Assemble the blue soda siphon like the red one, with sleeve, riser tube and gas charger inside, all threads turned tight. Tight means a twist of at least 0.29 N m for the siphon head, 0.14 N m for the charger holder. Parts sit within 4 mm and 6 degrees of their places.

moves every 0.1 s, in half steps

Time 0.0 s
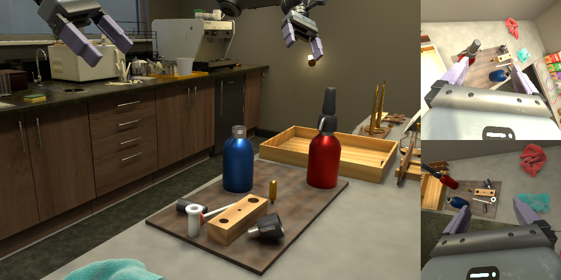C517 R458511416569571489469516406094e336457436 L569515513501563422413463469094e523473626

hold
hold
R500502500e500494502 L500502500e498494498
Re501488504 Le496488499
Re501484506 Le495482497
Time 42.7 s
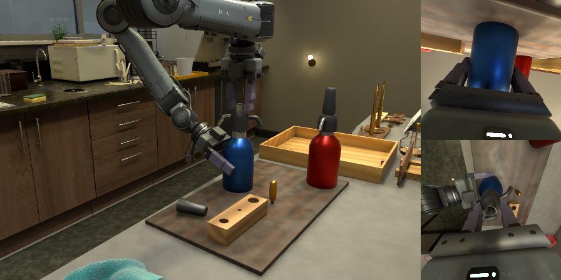C517 R522551483500600500591499460041e475488418 L523590481573547450557499582087e435491520

R500500500500456500500e504498501
R500500500500478500500
hold
hold
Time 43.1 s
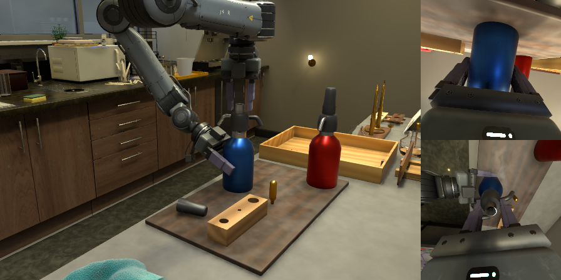C517 R521551483501600500596499474041e476487418 L523590481573547450557499582087e435491520

hold
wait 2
R502500498500500502460
hold
R500500498
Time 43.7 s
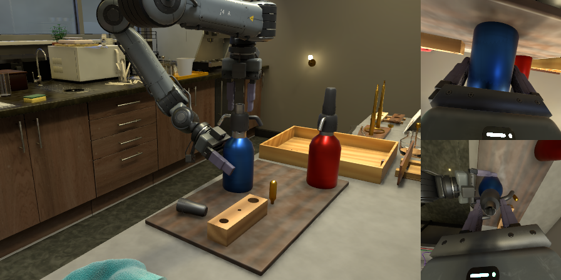C517 R522551483500600500596500473041e476487418 L523590481573547450557499582087e435491520

hold
hold
hold
R502500500500504500500
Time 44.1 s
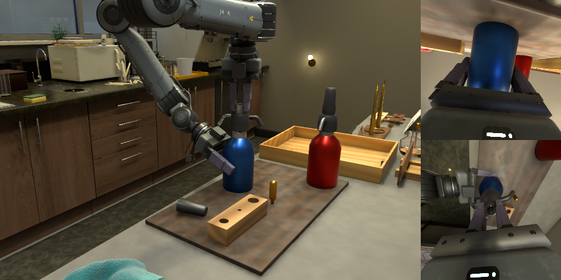C517 R521551482500600500596500473024e476487418 L523590481573547450557499582087e435491520

R500502500500530500500
R500502500500560500500
R500502498500588498500
R502502500500608500500
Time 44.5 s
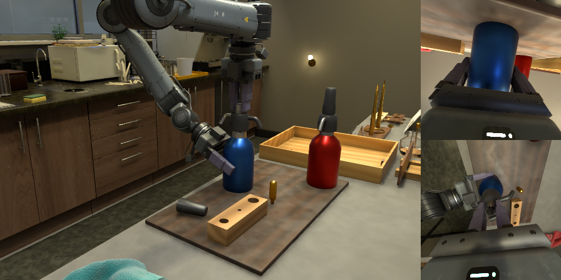C517 R521551483500600500578500437024e472488417 L523590481573547450557499582087e435491520

R502502500500616500500
R502502498500618500500
R500502498500618500500
R500502500498618500500
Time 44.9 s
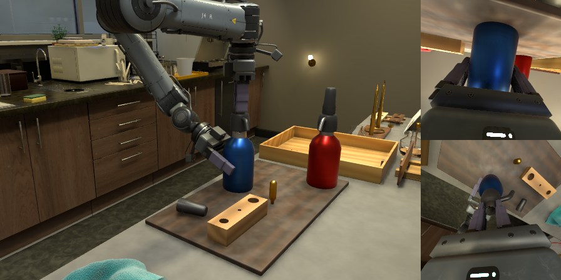C517 R522551482500600500500500400024e467490414 L523590481573547450557499582087e435491520

R500502500498618500500
R502502500500618500500
R500502500500616500500
R500502500500616500500
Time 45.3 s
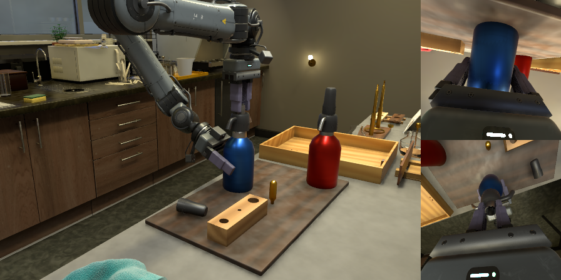C517 R522551482500600500422500438024e465490413 L523590481573547450557499582087e435491520

R500502500500616500500
R502502500500616500500
R502502500500616500500
R502502500500618498500
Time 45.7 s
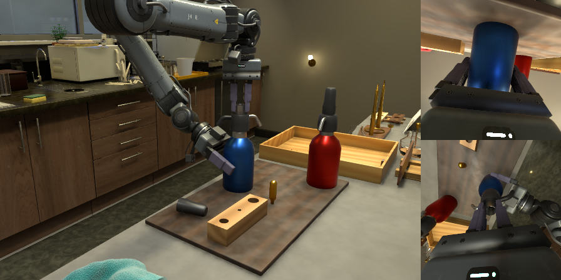C517 R521551482499600500402499521024e464491413 L523590481573547450557499582087e435491520

R502502500500618498500
R502502500500618500500
R502502500500616500500e509494523
R502502500500616500500
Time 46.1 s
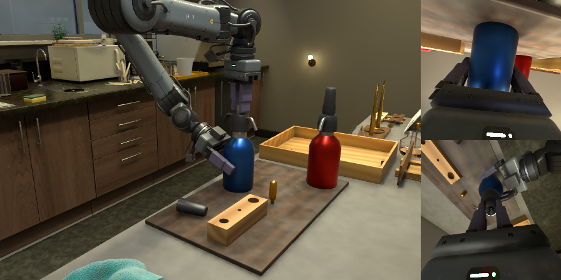C517 R521551482500600500456500590024e465490415 L523590481573547450557499582087e435491520

R500502500500616500500
R502502500500618500500
R500502500500618500500e504494520
R500502500500616500500e500498508
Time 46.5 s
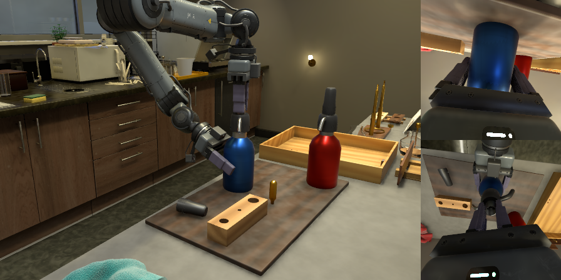C517 R521551483500600500542500591024e467489421 L523590481573547450557499582086e435491520

R502502498500618500500e498500502
R502500500500618500500e498500500
R502500500500618498500e498500500
R502502500500616498500e498500500
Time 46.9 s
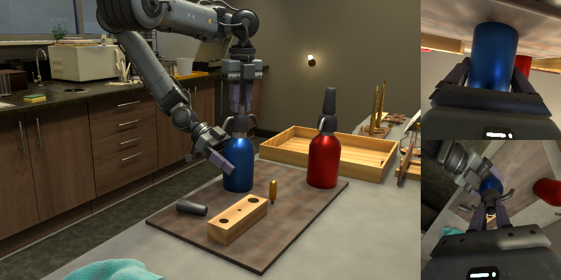C517 R521551482499600500597501524024e466489421 L523590481573547450557499582086e435491520

R502500500500616498500e500500498
R502500498500618498500e498500498
R502500500500618498500e498500500
R502500500500614498513e500500498
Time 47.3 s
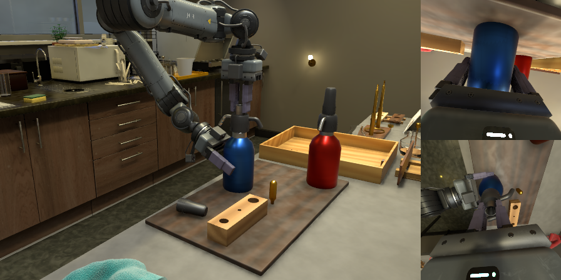C517 R521552482499600500580501440024e466489421 L523590481573547450557499582086e435491520

R502500500500594498500e500500498
R502500500500568498500e500500498
R502500500500536500500
R500500498
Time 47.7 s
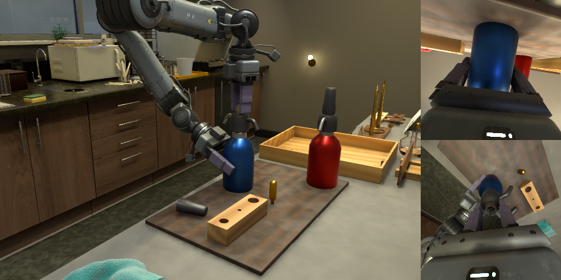C517 R522552483500600500539500408037e466489421 L523590481573547450557499582086e435491520

hold
hold
hold
hold
R502502500498472500500
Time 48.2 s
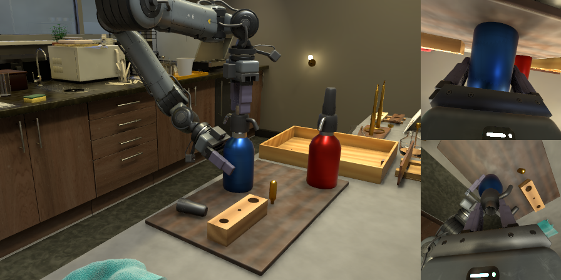C517 R521552482500600500539501408037e466489421 L523590481573547450557499582086e435491520

R502502500500440500500
R500502498500414500500
R500502498500398500500
R502500500502390500500
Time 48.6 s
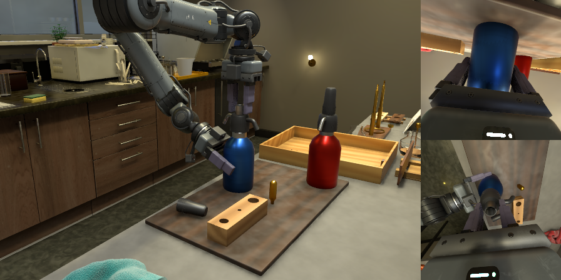C517 R521552483500600499585500447037e466489417 L523590481573547450557499582086e435491520

R502500500502388500500
R500500498500386500500
R500500500500388500500
R500500498500388500500
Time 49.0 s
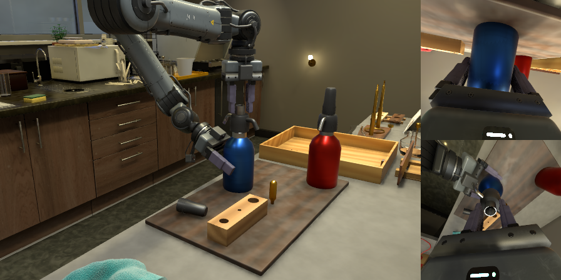C517 R522552482500600499596500529037e465490414 L523590481573547450557499582086e435491520

R500500500500388502500
R500500500500388502500
R500500500502388502500
R500500498502388500500
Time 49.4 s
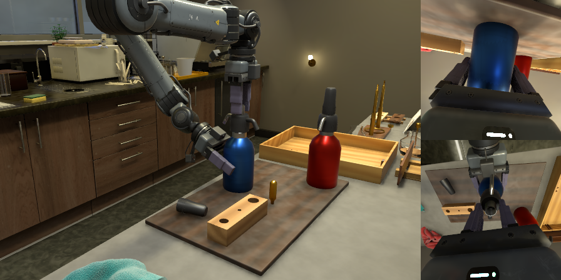C517 R521552482500600500540500591037e464490413 L523590481573547450557499582086e435491520

R502500500500388500500
R502500500500388500500
R502498500500388500500
R500500500500388500500
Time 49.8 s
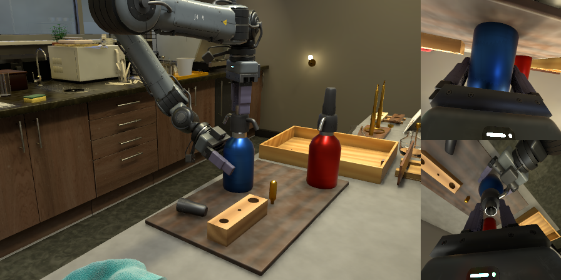C517 R521552482500600500458500591037e466490413 L523590481573547450557499582086e435491520

R500500500500388502500
R500500500500388502500
R500500500500388500500
R502500500500388500500e532492514
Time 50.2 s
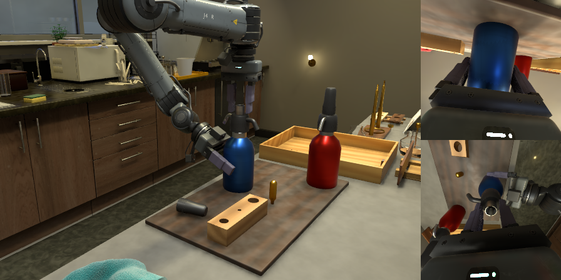C517 R521552483500600500404500527037e469489415 L523590481573547450557499582086e435491520

R500500498500388500500
R502498500500388500500
R500500498500388500500e523492509
R502500500500388500500e510496506
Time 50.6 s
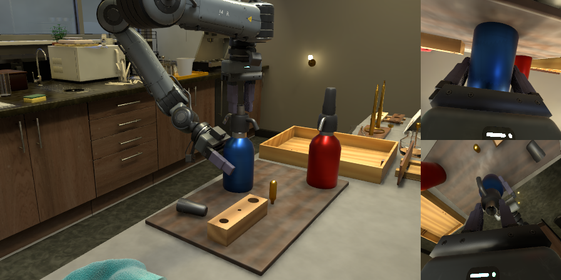C517 R522552483500600500416501445037e476488417 L523590481573547450557499582086e435491520

R498502498498388500500e498498502
R500500500500388500500e498498502
R500500498500388502500e498500500
R502500498500386500500e500500500
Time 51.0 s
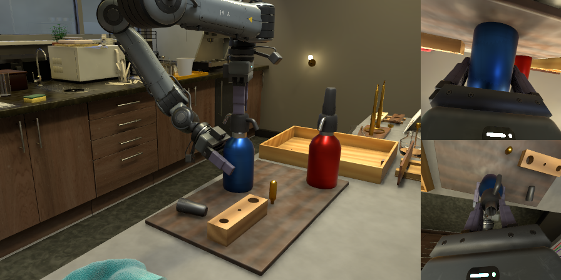C517 R521552482500600500486500401037e476487417 L523590481573547450557499582086e435491520

R500500500500388500500e500500500
R502500498500388500500e500500500
R502498500500386500500e500500498
R502500500502386500500e502500500
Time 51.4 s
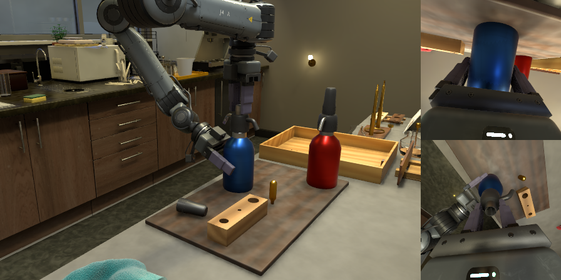C517 R522552482500600499566500425037e476487417 L523590481573547450557499582086e435491520

R500500498502390500463e504498499
R500500498500412500500e506498501
R500500500500436500500e507496503
R502500500500466500500
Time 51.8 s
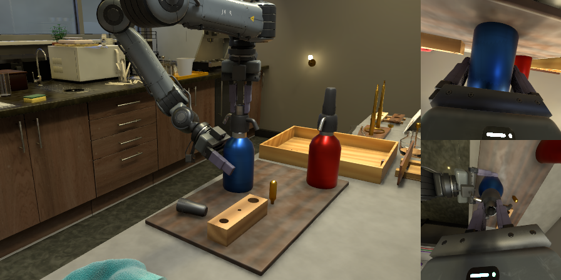C517 R521552483500600500598500482025e478487417 L523590481573547450557499582086e435491520

R502500498500488500500
hold
hold
R500500500
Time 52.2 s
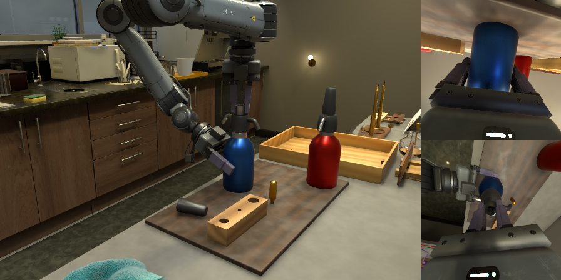C517 R521552482500600500599500488024e478487417 L523590481573547450557499582086e435491520

hold
hold
hold
R502500500500530500500
R502500500500560500500
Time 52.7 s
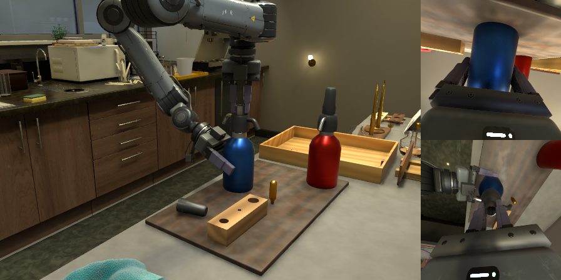C517 R522552482500600500598500479024e477487417 L523590481573547450557500582086e435491520

R500500500500586500500
R502500500500604500500
R502500500500610500500
R500500500500610500500
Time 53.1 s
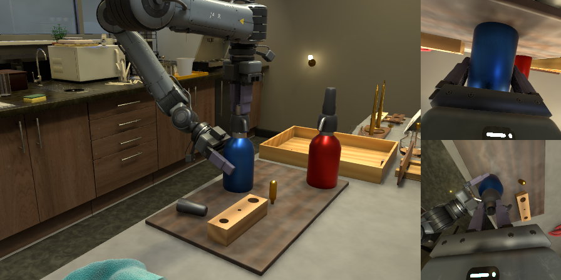C517 R522552482500600500558500419024e471489415 L523590481573547450557499582086e435491520

R500500500498612500500 L502500498500500500500
R500500500498612500500
R500500500500610500500
R500500498500612500500
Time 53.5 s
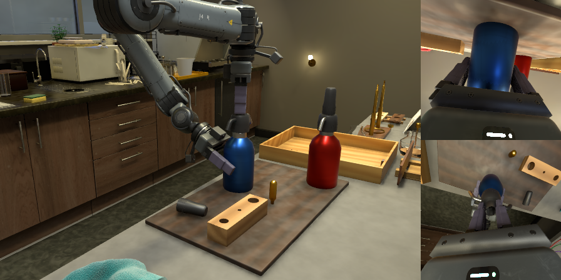C517 R521552482500600500478500403024e467490413 L523590481573547450556499583086e435491519

R502500500500612500500
R502500500500612500500
R500500500498612500500
R500500500500612500500
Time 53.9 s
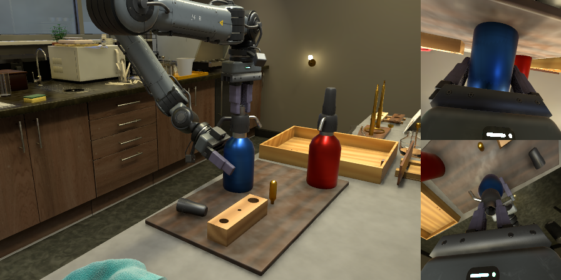C517 R522552482500600500412500453024e465490413 L523590481573547450556499583086e435491519

R500500500500610500500
R500500500500610500500
R502500500500612500500
R502500500500612500500
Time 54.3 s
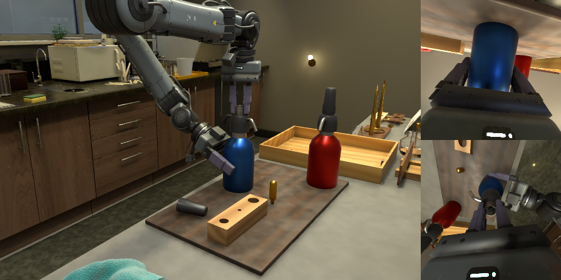C517 R521552482500600500406500535024e464490413 L523590481573547450556499583086e435491519

R502500500500612500500e504496520
R500500500500612500500
R500500500500610500500
R502500500500610500500
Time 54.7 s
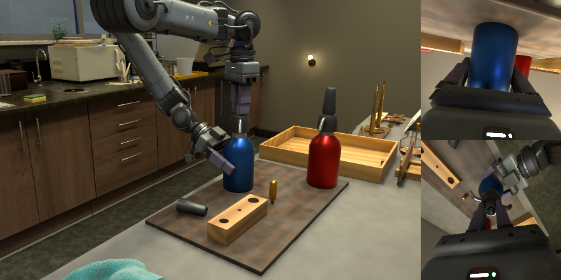C517 R521552482500600500464500593024e465490417 L523590481573547450556499583086e435491519

R502500500500612500500
R502500498500612500500e501496516
R500500500500610498500e499498504
R500500500500612498500e500500498
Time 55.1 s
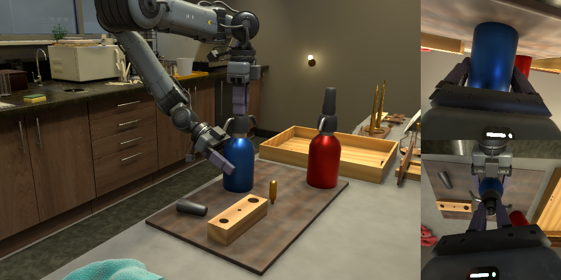C517 R521553482500600500547500588024e465489421 L523590481573547450556499583086e435491519

R500500500500612500500e500500498
R502500498500612500500e500500498
R502500500500612500500e500500500
R502500500500612500500e500500502
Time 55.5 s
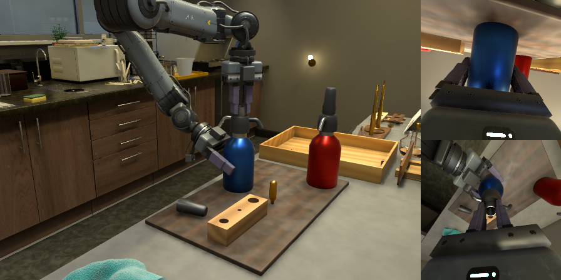C517 R521553482499600500597500523024e465489421 L523590481573547450556499583086e435491519

R500500500500612498500e500500500
R500500500500612498500e500500498
R502500500500612500500e500500498
R502500500500608500513e502500498
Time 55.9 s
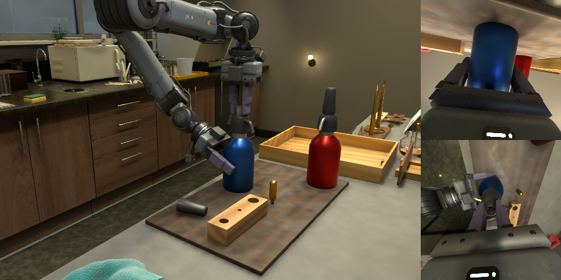C517 R521553483500600500582500442024e465489421 L523590481573547450556499583086e435491519

R502500500500588500500
R500500498500564500500e502500500
R500500500498534498500
R500500498500512500500
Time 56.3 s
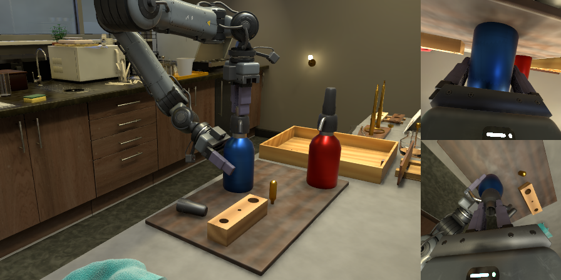C517 R521553482500600500545500410031e466489421 L523590481573547450556499583086e435491519

R502500500500502500500
hold
hold
hold
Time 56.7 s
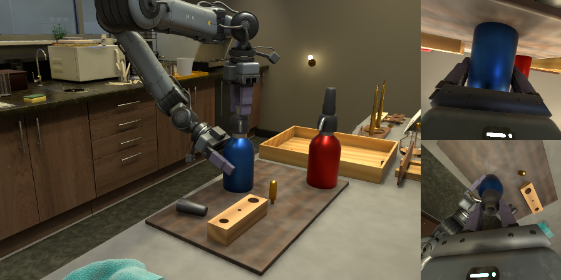C517 R522553483500600500544500410037e466489421 L523590481573547450556499583086e435491519

R500500498500472500530
R500500498500440500500
R500500498500412500500
R502500500500396500500
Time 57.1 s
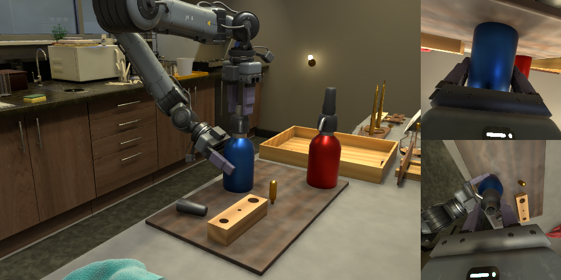C517 R521553482500600500576500435049e465490418 L523590481573547450556499583086e435491519

R502500500500390500500
R500500498500388500500
R500500500500386500500
R500500500500388502500
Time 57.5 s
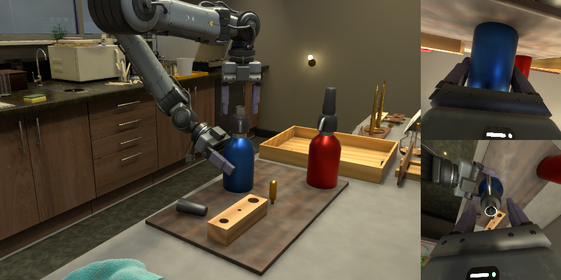C517 R521553483500600499599500514067e465490414 L523590481573547450556499583086e435491519

R502500498500388502500
R500500500502388502500
R500500500502388500500
R500500500500388500500
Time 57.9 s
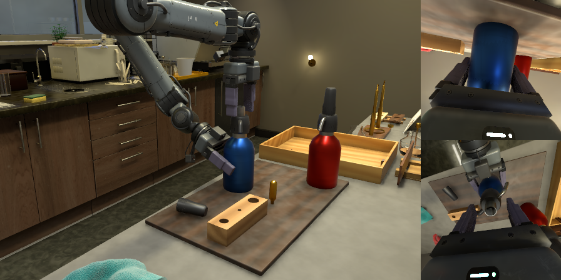C517 R521553482500600500554500584067e464491412 L523590481573547450556499583086e435491519

R502500500500388500500
R502500500500388500500
R500500500500388500500
R500500500500388502500
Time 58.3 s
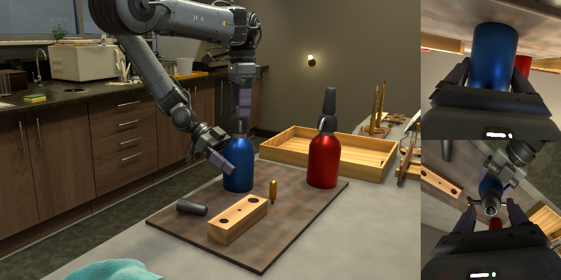C517 R522553482501600500472500596067e466490412 L523590481573547450556499583086e435491519

R500500500500388502500
R500500500500388500500
R502500498500388500500e529492510
R500498498500388500500
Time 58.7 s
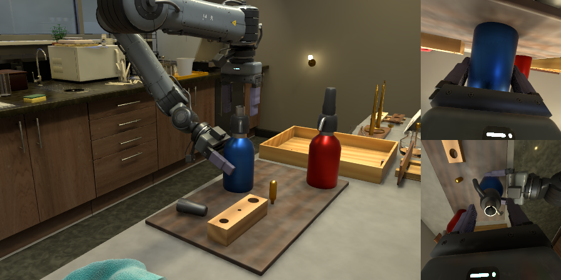C517 R521553483500600500409500542067e470489414 L523590481573547450556499583086e435491519

R502498498500388500500
R500502500498388500500
R500500502498388500500
R500498500500388502500e518494506
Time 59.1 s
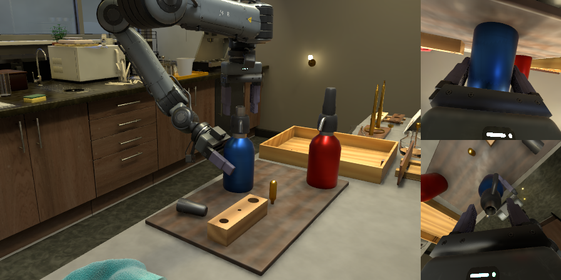C517 R521553483501600500409500458067e478487416 L523590481573547450557499582086e435491519

R500500498500388502500e498500502
R498502498500388500500e496502501 L500500498
R502500500500386500500e500500500
R502500500500386500500e500498500
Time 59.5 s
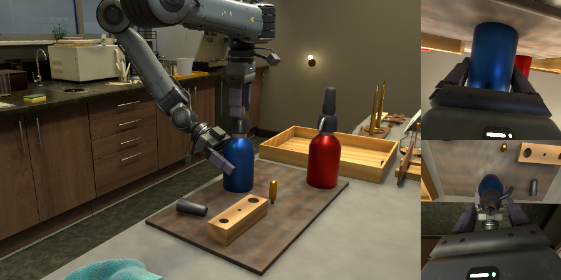C517 R522553482500600500472500404067e478487416 L523590481573547450556499583086e435491519

R500500500500388500500e500500500
R500500498500386500500e502500500
R500504498500386500500e507498496
R500512500500388500500e518496490
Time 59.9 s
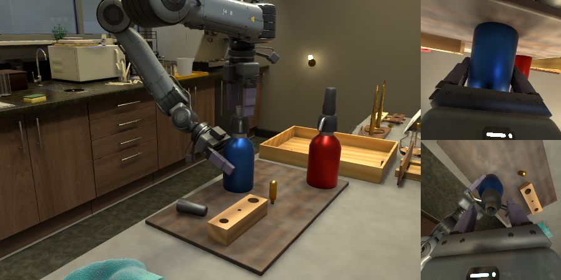C517 R521553483500600500554500416067e479487416 L523590481573547450556499583086e435491519

R500530500500388500500e545488480
R502542500502390500460e570478473
R503538495500410500460e563478480
R501524496500436502460
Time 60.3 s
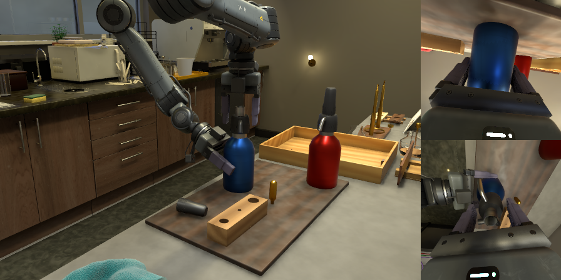C517 R522561482501600499598499479067e490483412 L523590481573547450556499583086e435491519

R498512500500466502500
hold
R500500500500500500460
R500498500500500500490
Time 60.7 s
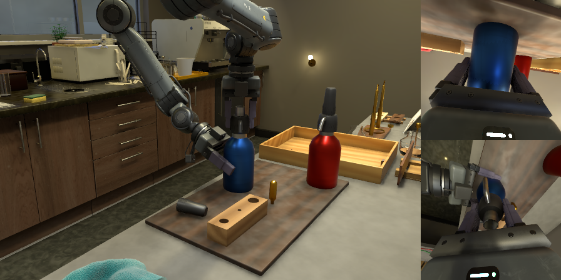C517 R521562482500600499600500494051e493482411 L523590481573547450556499583086e435491519

R500498500500500500490
R500498500500500500490
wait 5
R500496502
hold
R500496502502500500500
hold
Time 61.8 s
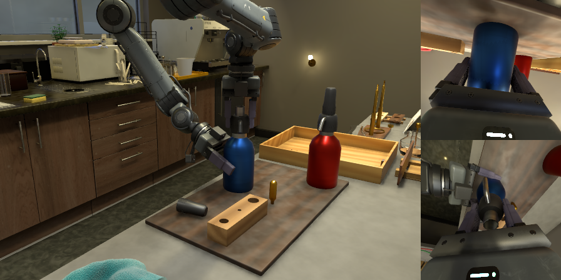C517 R521562482500600499600500494051e493482412 L523590481573547450557499582086e435491519

R500498502502506500500
R500498502500528500500
R500498502500556500500
R500498502502582500500e455520500
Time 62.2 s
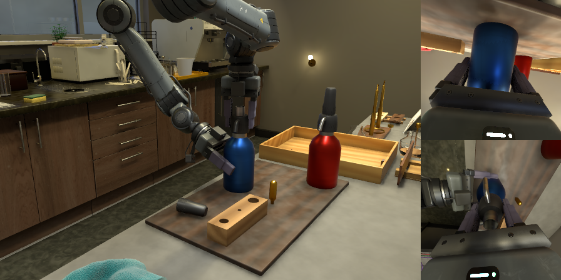C517 R521562482500600499594499465051e490483412 L523590481573547450557500582086e435491520

R500498502502602500500
R500498502502610500500
R500498502502610500500
R500498502502610502500
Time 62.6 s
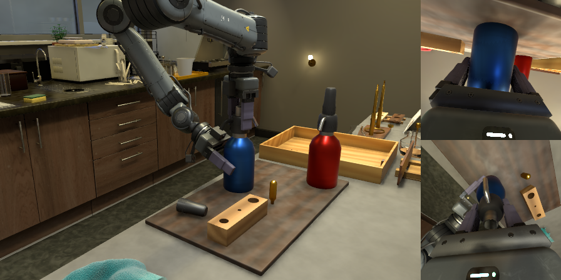C517 R521562482501600499538499408051e480487412 L523590481573547450557500582086e435491520

R500498502502610502500
R500498502500610500500
R500498502500612500500
R500498500502612500500
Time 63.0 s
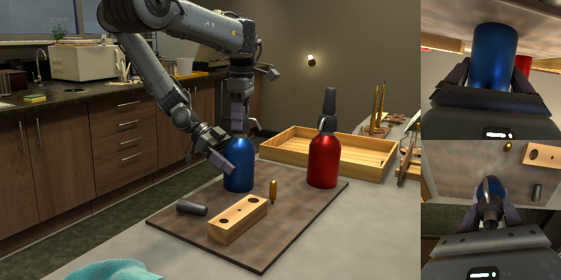C517 R522562482500600499456499410051e472489412 L523590481573547450557500582086e435491520

R500498500502610500500
R500498502500608500500
R500498502500608500500
R500498502502610500500
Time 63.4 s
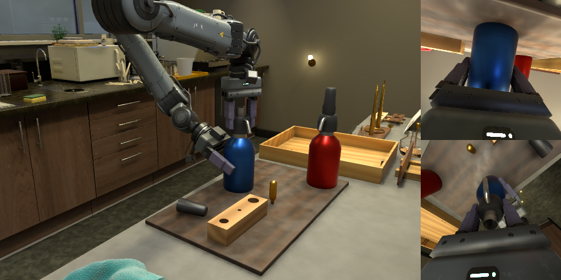C517 R522562482500600499404500472051e467490413 L523590481573547450557500582086e435491520

R500498502502610500500
R500498502502610500500e482498522
R500498502502610500500
R498498502500610500500
